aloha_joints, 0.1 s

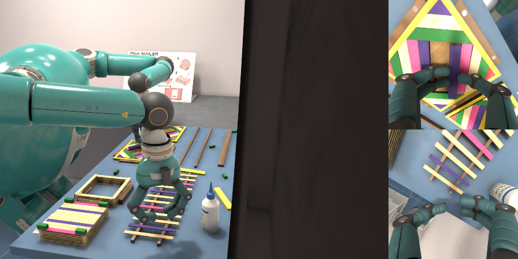R joints 71 104 -51 99 102 -80 -11, 456 -485 870, 1 1 -100, 88 47 1, 20, tips 0 -19 129, 12 18 131, -12 18 131. L joints 104 43 -75 128 -96 89 -128, 336 28 817, 0 -1 -100, -57 82 0, 12, tips 0 16 129, 12 -13 130, -12 -13 131. Torso joints 387. Base. Camera 522 -1040 1272, 1 94 -34, 100 -1 0
[1.813, 0.755, -1.308, 2.231, -1.684, 1.550, -2.241, 0.09, 0.000, 0.016, 0.129, 0.012, -0.013, 0.130, -0.012, -0.013, 0.131, 1.231, 1.819, -0.882, 1.728, 1.783, -1.395, -0.196, 0.16, 0.000, -0.019, 0.129, 0.012, 0.018, 0.131, -0.012, 0.018, 0.131, 0.387, 0.000, 0.000, 0.000]

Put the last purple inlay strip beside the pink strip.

[1.811, 0.754, -1.307, 2.227, -1.681, 1.547, -2.248, 0.00, 0.000, 0.013, 0.127, 0.012, -0.012, 0.129, -0.012, -0.011, 0.129, 1.231, 1.819, -0.883, 1.727, 1.783, -1.395, -0.196, 0.16, 0.000, -0.019, 0.129, 0.012, 0.017, 0.131, -0.012, 0.018, 0.131, 0.387, 0.000, 0.000, 0.000]
